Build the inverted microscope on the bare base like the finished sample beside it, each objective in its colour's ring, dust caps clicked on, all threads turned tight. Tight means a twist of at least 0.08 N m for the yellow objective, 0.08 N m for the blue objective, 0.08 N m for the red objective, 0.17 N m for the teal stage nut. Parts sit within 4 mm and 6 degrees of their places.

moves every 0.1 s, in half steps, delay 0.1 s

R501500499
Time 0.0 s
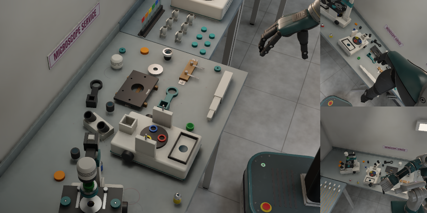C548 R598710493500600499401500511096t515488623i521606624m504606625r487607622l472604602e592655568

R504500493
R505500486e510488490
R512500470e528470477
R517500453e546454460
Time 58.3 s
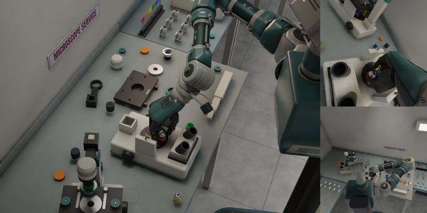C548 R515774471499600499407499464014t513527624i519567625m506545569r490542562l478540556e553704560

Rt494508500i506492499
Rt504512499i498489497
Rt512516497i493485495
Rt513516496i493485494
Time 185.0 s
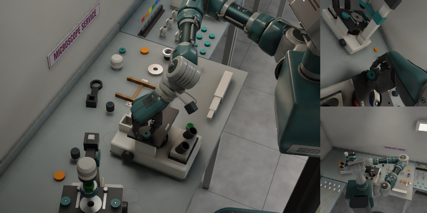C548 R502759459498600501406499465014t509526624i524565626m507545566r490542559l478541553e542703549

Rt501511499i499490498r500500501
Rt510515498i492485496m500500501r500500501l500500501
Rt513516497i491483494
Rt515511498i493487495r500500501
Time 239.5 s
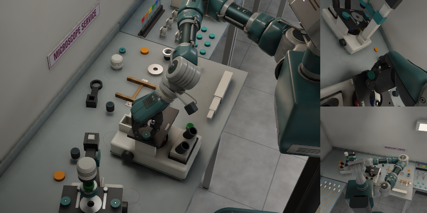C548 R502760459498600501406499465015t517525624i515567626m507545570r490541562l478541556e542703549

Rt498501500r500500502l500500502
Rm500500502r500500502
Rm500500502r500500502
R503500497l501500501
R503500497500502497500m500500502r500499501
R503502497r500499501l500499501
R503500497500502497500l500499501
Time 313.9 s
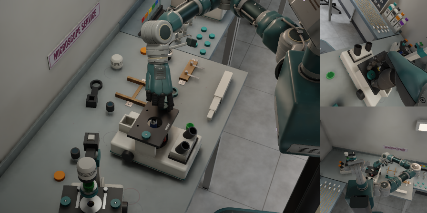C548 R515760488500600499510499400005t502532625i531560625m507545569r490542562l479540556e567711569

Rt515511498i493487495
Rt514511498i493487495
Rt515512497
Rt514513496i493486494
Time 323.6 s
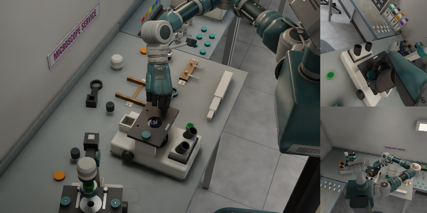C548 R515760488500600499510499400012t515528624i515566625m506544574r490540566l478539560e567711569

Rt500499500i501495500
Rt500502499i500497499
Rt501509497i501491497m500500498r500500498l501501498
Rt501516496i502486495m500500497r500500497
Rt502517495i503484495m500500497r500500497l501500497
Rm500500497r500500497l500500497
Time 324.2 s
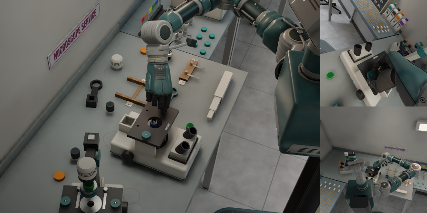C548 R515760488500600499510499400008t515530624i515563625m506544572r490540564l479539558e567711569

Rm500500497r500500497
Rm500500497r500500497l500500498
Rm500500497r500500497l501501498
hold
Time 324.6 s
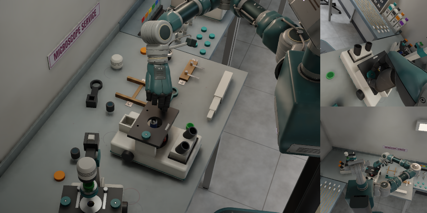C548 R515760488500600499510499400008t515531624i516563625m507544569r490540561l479539555e567711569

Rm500500497r500501497l500501498
hold
Rm500500497l500501498
Rm500501498r499501499l500501499
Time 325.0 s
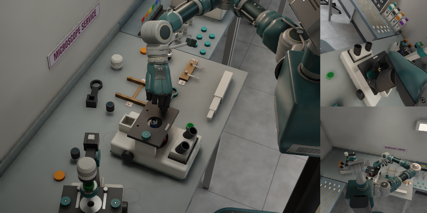C548 R515760488500600499510499400008t515531624i516563625m507544564r490541557l479541552e567711569

hold
hold
Rr500501499
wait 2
Rt501509497i501491497m500500501r500499501l500500501
Rt500496500i500504500m500500502r500499502l500499502
Rt499495500i502505500m500500503r500499503
Rt493498500i506503500m500500503l501500502
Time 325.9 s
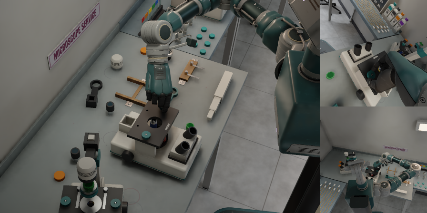C548 R515760488500600499510499400012t515528624i516565625m507545565r490541558l478541553e567711569

Rt488502500i511498500r500500502l501500502
Rt486506500i512494500m500500502r500500502
Rt491508500i508492500
Rt501510500i501490499r500500501l500500501
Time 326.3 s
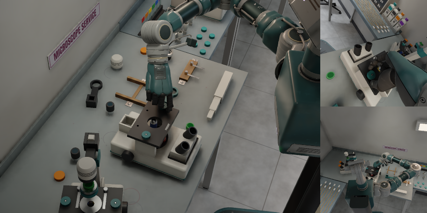C548 R515760488500600499510499400009t501530624i529563625m507545568r490541561l479541555e567711569

Rt510514498i494486496m500500501
Rt514516497i492484494r500500501
Rt515510498i493488495m500500501
hold
Rt514511497i493487495l500500501
Rt515512496i493487494m500500501
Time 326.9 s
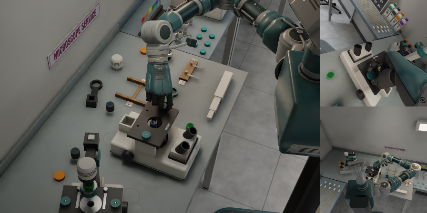C548 R515760488500600499510499400000t503536624i527558625m507545569r490541562l478541556e567711569

Rt516513495r500500501
Rt517514495i495486494
Rt518515495i496486494
Rt518516495i496485494
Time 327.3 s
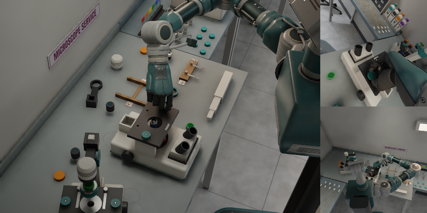C548 R516760488500600499510499401002t502534623i523559625m507545570r490541563l478541557e567711569

hold
Rt514513496i497487495
Rt514504499i497497498
Rt514495501i496507500
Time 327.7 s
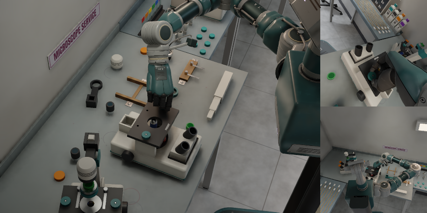C548 R516760488501600499511498401005t502533622i519560625m507545570r490541563l478541557e567711569

Rt514494501i497506500
Rt508495501i499505500
hold
Rt499499500i501501500
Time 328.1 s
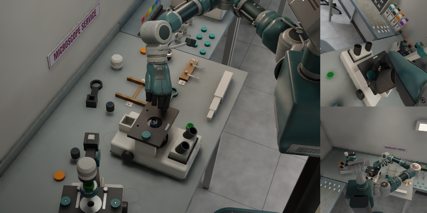C548 R515760488500600499510499401014t516527623i515567625m507545570r490541563l478541557e567711569

Rt499500500i500501500
Ri499500500m500500501
Rt500500501i499500500m500499504r500500502l500500501
Rr500499503
R503498497t500495500i501504500r500500502l500500501
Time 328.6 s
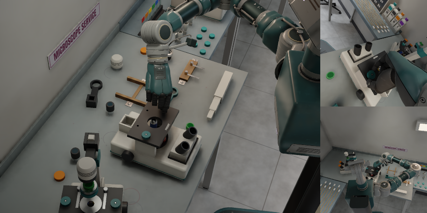C548 R515760488500600499510499400015t515526624i515569625m507544573r490541564l478541557e567711569

R501490499r500500502l500499501
R501476499t500497500r500500501
R502456504t500494500i500506500
R502440513500502500500t500489500i499511500l501499501
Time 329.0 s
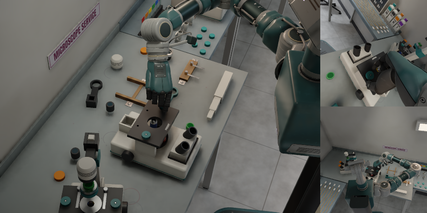C548 R515757488500600499510499400022t515521624i516573625m507544574r490540566l478540558e567711569

R500430538500506500500t500484500i500515500
R498432564500512500500t500487500i500512500
R497446588500514500500
R494466599500512500500e559488522
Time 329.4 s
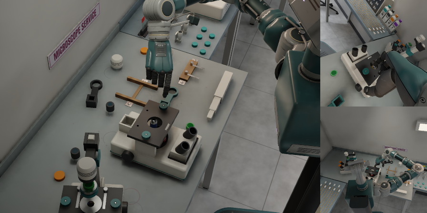C548 R515744498500600498504498400046t515505624i515589625m507544574r490540566l479539559e572707572

R492488605500512500500
R492502605500512500500
R492518605500510500500
R492530602500510500500
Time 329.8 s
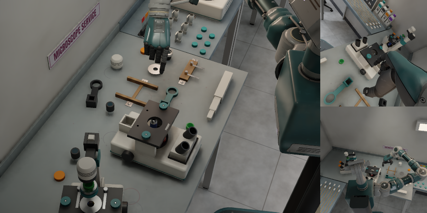C548 R514742520499600497495497400048t515504624i515590625m507544574r490540566l479539559e584706576

R493542598500510500500
R496550595500510500500
R497558591500508500500
R497564588500508500500
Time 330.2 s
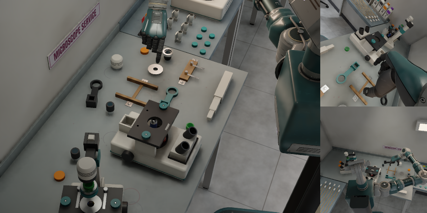C548 R512751541499600496489496401048t515504624i515590625m507544574r490540566l479539559e591708578

R497570579501508501500
R498576575501506501500
R499582565501504501500e493512499
R502584554e483510498
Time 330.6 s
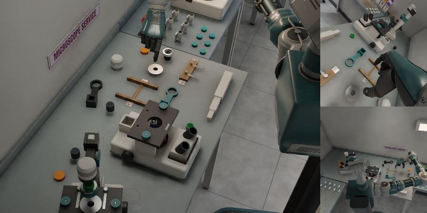C548 R512766558499600496484496401048t515504624i515590625m507544574r490540566l479539559e593711578

R500578535
R502566521
R502546510
R501528501500500500500
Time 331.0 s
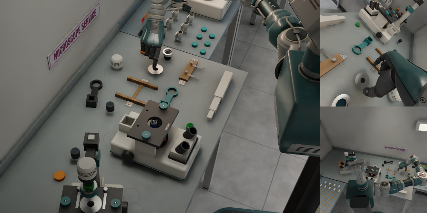C548 R512781565499600497484497401048t515504624i515590625m507544574r490540566l479539559e590714577

R501512499
hold
hold
hold
R501508499
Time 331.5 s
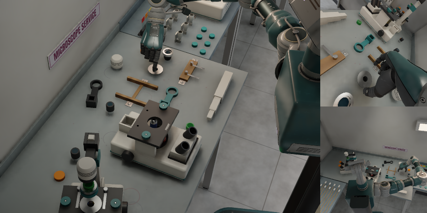C548 R512784565499600497484497401048t515504624i515590625m507544574r490540566l479539559e589715577

R501520501
R500536503
R502544504t500504500i500496500
R501538499503500500500i500497500
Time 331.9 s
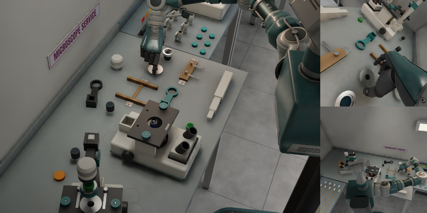C548 R512789566499600497484497401048t515504624i515590625m507544574r490540566l479539559e588716577

R501526499t500509500i500492500m500500499r500500498l500500499
R503512497t500501500i500499500m499500500r499500500l500500501
Rt500506500i500494500r500500499l501500500
Rt500500501i500501500m500500501r500500501l500500501
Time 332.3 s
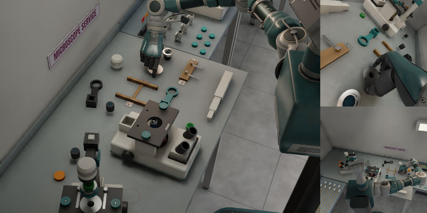C548 R512794566499600498483498401039t515510624i515584625m506544574r490540566l479539559e587718576

Rt500502500i500498500
Rt500504500i500495500
Ri500495500
Rt500504500i500495500
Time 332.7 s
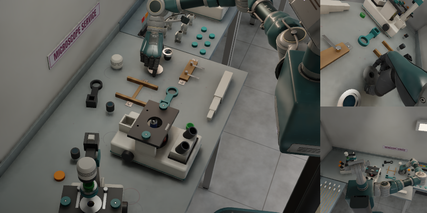C548 R512794567499600499483498401036t515511624i515579625m506544574r490540566l478539560e587718576

Rt500505500i500495500
Ri500495500
Rt500501500i500499500
Rt500506500i500495500m500500499r500500499l501500499
Rt501512499i501490498m500500497r500500497l501500497
Rt501517498i502486497
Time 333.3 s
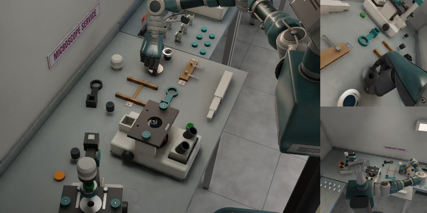C548 R512794567499600499483498401034t515511624i515575626m506544574r490540566l479539560e587718576

Ri501488497m500500497r500500497l501500497
Rt501517498i501487498m500500497r500500497
Rm500500497r500500497l500500498
Rm500500497r500500497l500500498
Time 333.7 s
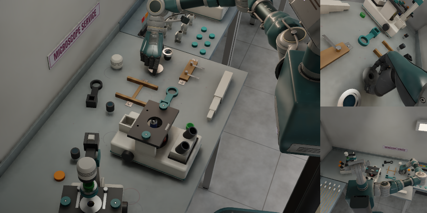C548 R512794567499600499483499401032t515512624i515574625m506544570r490540562l479539556e587718576

Ri502486497m500500497r500500497l500500498
R501500496
R501490496m500500497r500501498l500501498
R501478496
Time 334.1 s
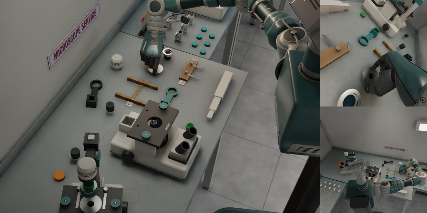C548 R512794567499600499483498401032t515512624i515573625m506544566r490540559l479539553e587718576

R503454494
R504432487m500501498r499501499l500501499
R503414470
R503406453
